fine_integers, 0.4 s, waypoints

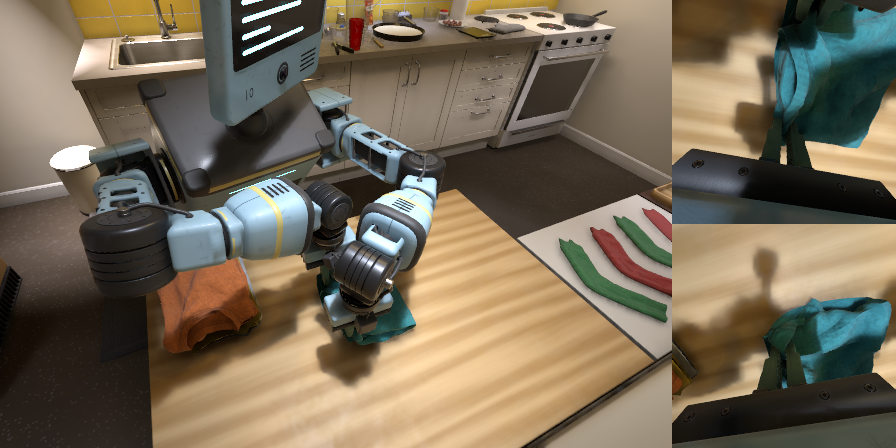R 413 27 55, 4 3 -100, 25 97 4, 8. L 540 -6 54, -9 7 -99, 26 96 4, 9. Base. Camera 781 -255 648, -58 45 -68, 59 81 4
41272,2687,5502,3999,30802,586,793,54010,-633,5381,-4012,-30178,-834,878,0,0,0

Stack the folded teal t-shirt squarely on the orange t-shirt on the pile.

42226,6260,17904,2706,31004,138,754,55245,4310,17719,-2659,-30243,-362,482,-1,-3,-4
